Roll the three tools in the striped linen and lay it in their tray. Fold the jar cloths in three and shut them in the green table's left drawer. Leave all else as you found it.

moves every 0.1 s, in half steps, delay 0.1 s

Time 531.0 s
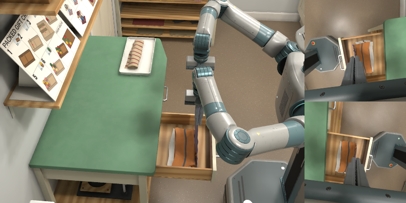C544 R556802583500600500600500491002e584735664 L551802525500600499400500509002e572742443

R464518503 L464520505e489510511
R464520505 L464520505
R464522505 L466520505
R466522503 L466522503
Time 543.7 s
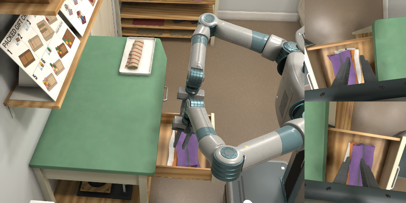C544 R543847580486599501599514492030e574760659 L532840523479598502403479508030e568762441

R541502483 L515490481
R552502476 L520488474e514490479
R566506469 L525484466
R578508466 L529482460
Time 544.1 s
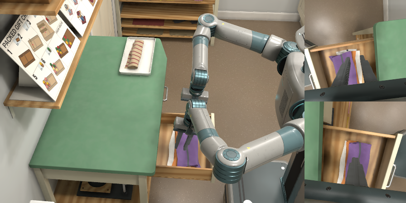C544 R549847577486599501599514492000e574760657 L534839520479598502403479508030e570762438

R585508463e485502465 L531480456
R587508461e485498459 L533480455
R589508461 L533480457
R589508463 L533480457
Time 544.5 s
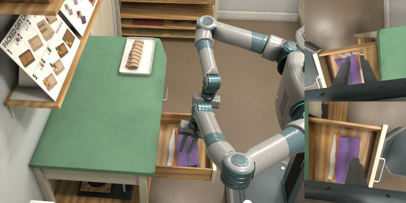C544 R563849571486599501599514492000e571759651 L539836513479598502403479508030e576760430

R587506463 L531478456
R587508461 L533480455
R587508461 L533480455
R587510461 L533480457
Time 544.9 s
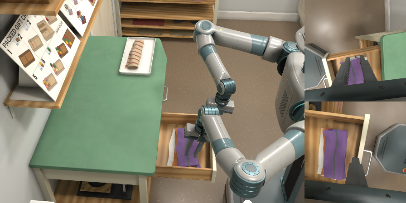C544 R579850563486599501599514492000e568760641 L545832504479598502403479508030e583759422

R583520462 L533480457498500498500
R575534462498500500500 L533480455e541492463
R560554467 L531480458
R542570473 L529478462
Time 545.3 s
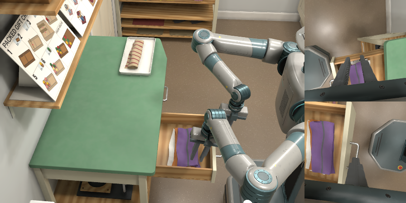C544 R594854556486599501599514492000e564764626 L550829496479598502403479508030e590759415

R523584480 L527482466
R509588487 L524482468
R502580496 L520484472
R498568500 L518484477
